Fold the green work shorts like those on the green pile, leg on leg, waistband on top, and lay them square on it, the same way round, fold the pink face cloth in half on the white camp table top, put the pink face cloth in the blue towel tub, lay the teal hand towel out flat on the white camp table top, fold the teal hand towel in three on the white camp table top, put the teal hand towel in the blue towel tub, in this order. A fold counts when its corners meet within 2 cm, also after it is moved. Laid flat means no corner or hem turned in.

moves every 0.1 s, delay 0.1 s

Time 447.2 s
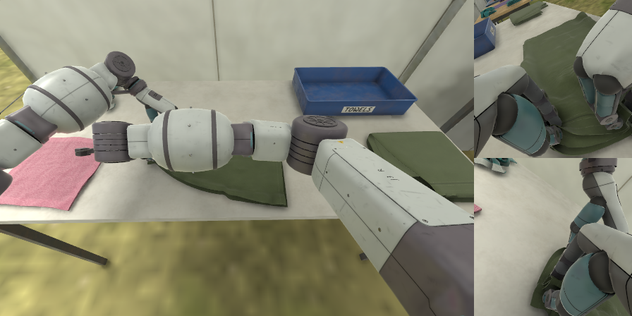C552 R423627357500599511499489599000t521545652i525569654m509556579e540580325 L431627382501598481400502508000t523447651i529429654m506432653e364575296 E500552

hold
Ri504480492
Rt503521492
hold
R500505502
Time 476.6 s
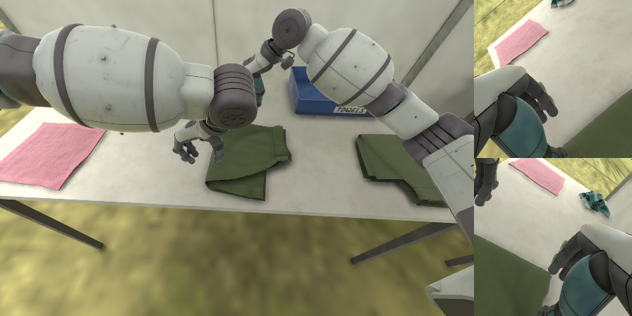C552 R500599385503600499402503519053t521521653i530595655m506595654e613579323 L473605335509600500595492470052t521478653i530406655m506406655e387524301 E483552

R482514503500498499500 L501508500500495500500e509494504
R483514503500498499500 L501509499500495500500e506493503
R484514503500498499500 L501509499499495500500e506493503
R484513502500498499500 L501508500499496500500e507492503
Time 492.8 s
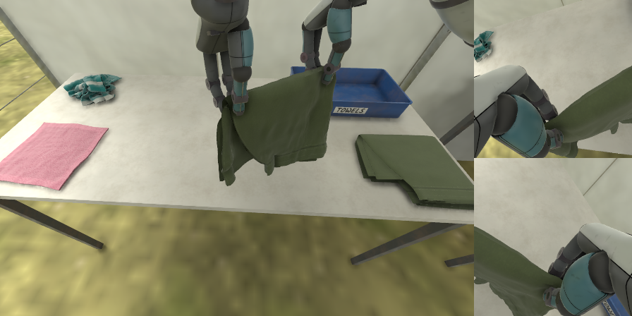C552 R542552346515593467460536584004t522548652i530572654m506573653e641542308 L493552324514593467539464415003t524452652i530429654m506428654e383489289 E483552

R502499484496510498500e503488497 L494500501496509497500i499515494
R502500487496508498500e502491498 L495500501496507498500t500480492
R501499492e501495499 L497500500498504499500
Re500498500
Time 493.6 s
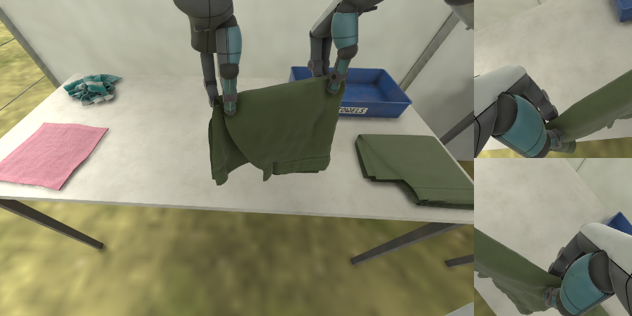C552 R542551339512591460474542587004t522548652i530572654m506572653e643538307 L491552324512591460526458413003t524452652i530429654m505428654e380493288 E483552

R500500500
B499498498
B497493495
R501500500500501500500 B495488491
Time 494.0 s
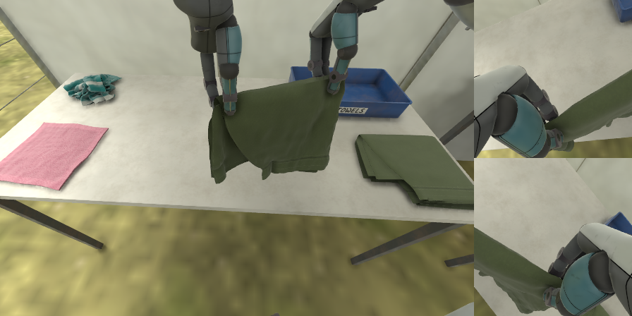C552 R542552339513591460474542587004t522548652i530572654m506572653e643538307 L491552324513591460526458413003t524452652i530429654m505428654e380493288 E483552

B493484488
R503500500500500500500 B491480485
R502499500 B489476483
B488473481
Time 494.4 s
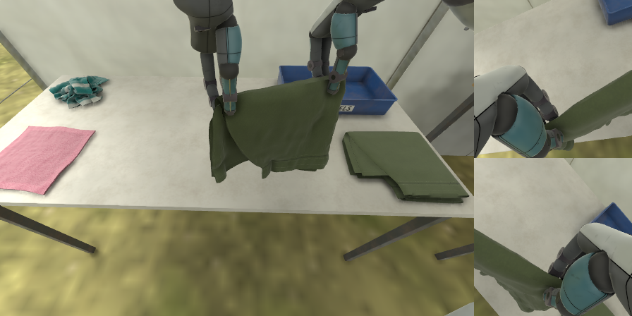C552 R542552339513591460474542587004t522548652i530572654m506572653e643538307 L491552324513591460526458413003t524452652i530429654m505428654e380493288 E483552

B487471479
B485468476
B484465474
B484464473
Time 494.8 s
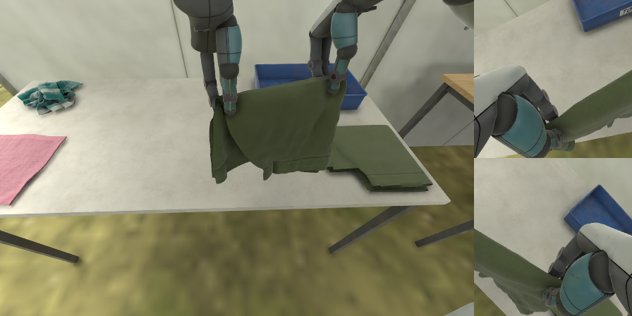C552 R542552339513591460474542587004t522548652i530572654m506572653e646538306 L491552324513591460526458413003t524452652i530429654m505428654e384493289 E483552

B483463473
B482462472
B482462472
B483462473
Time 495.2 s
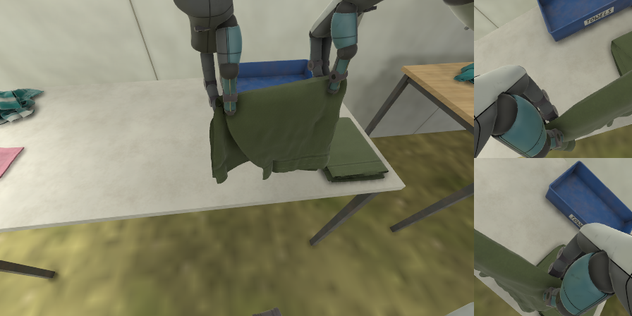C552 R542552339513591460474542587004t522548652i530572654m506572653e646538306 L491552324512591460526458413003t524452652i530429654m505428654e383493289 E483552

B484463473
B484465474
B484467475
B486469477
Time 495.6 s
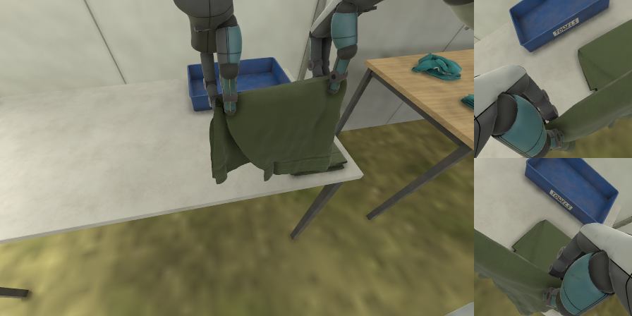C552 R542552339512591460474542587004t522548652i530572654m506572653e645538306 L491552324512591460526458413003t524452652i530429654m505428654e383493289 E483552

B487471479
L499500500 B489475482
B490478484
B492482487
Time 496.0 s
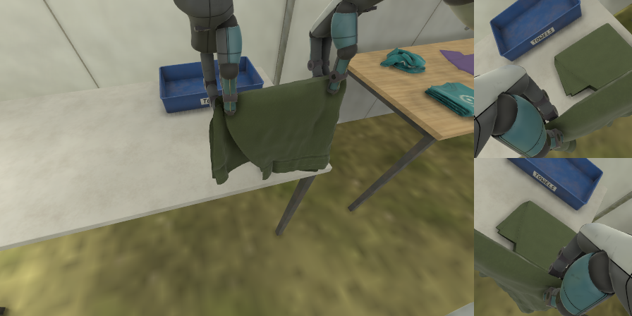C552 R542552339512591460474542587004t522548652i530572654m506572653e642538307 L491552324512591460526458413003t524452652i530429654m505428654e380493288 E483552

B494486490
B496491493
B498495496
hold
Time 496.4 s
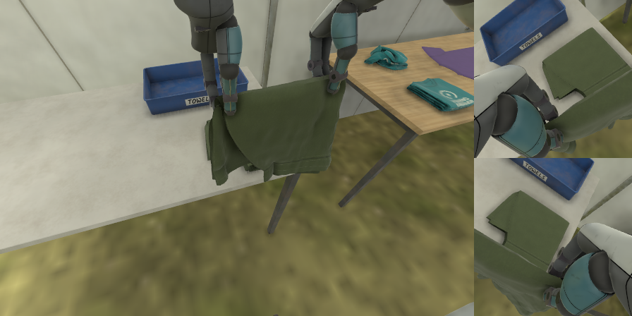C552 R542552339512591460474542587004t522548652i530572654m506572653e642538307 L491552324512591460526458413003t524452652i530429654m505428654e380493288 E483552

hold
hold
hold
hold
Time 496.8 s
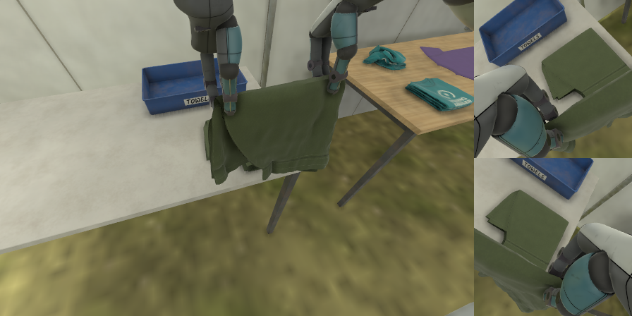C552 R542552339513591460474542587004t522548652i530572654m506572653e643538307 L491552324513591460526458413003t524452652i530429654m505428654e380493288 E483552

hold
hold
hold
hold
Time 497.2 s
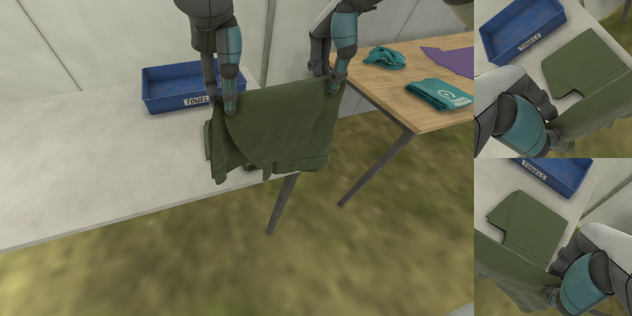C552 R542552339513591460474542587004t522548652i530572654m506572653e642538307 L491552324512591460526458413003t524452652i530429654m505428654e380493288 E483552

hold
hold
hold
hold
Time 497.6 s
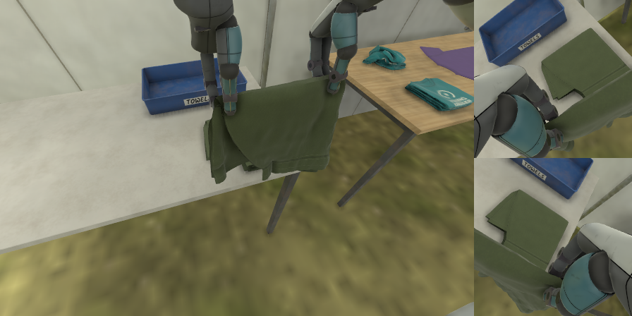C552 R542552339513591460474542587004t522548652i530572654m506572653e642538307 L491552324512591460526458413003t524452652i530429654m505428654e380493288 E483552

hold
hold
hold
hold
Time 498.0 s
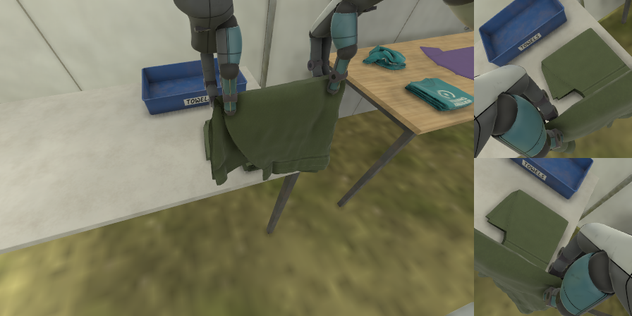C552 R542552339513591460474542587004t522548652i530572654m506572653e642538307 L491552324512591460526458413003t524452652i530429654m505428654e380493288 E483552

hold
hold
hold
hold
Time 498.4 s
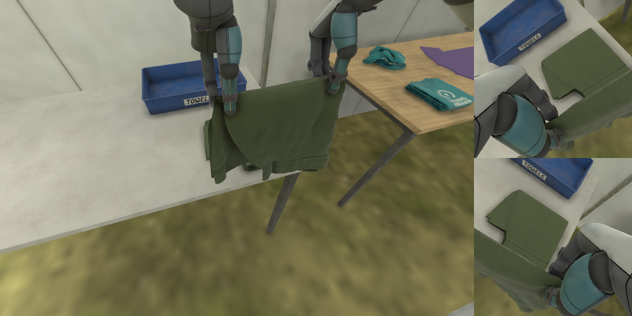C552 R542552339513591460474542587004t522548652i530572654m506572653e642538307 L491552324512591460526458413003t524452652i530429654m505428654e380493288 E483552

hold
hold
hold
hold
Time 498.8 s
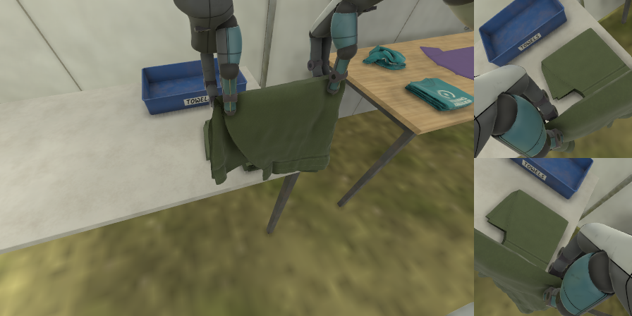C552 R542552339513591460474542587004t522548652i530572654m506572653e642538307 L491552324512591460526458413003t524452652i530429654m505428654e380493288 E483552

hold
R499504504 L499504504499500500500
R499508509499500500500 L499508508
R498511513498499499500 L499511512498499499500
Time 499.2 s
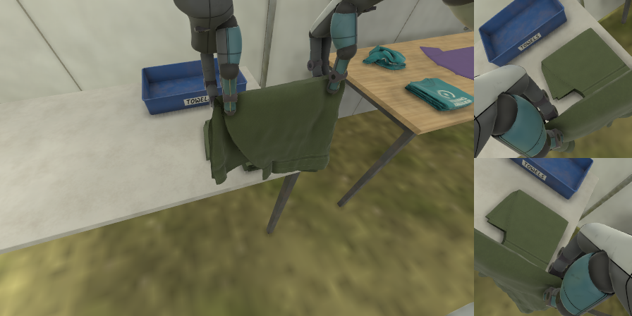C552 R542552340513591460474542587004t522548652i530572654m506572653e642538308 L491552324512591460526458413003t524452652i530429654m505428654e380494289 E483552

R498511514498499499500 L498512513498499499500
R497512514498499500500 L497514514498499499500
R497513515498499500500 L497513515498499500500
R496513516498500499500 L497513516497500500500
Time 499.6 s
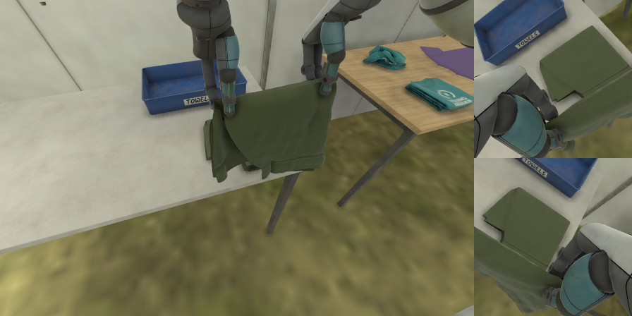C552 R541558346514589457473545585004t522548652i530572654m506572653e640541310 L490558330514589457527455415003t524452652i530429654m505428654e381499291 E483552

R495514518498500499500 L495514517497500499500
R494515520498500499500 L493515519e500509503
R493514520497500499500 L493515520498500499500
R493514521497500499500 L493514521498500499500
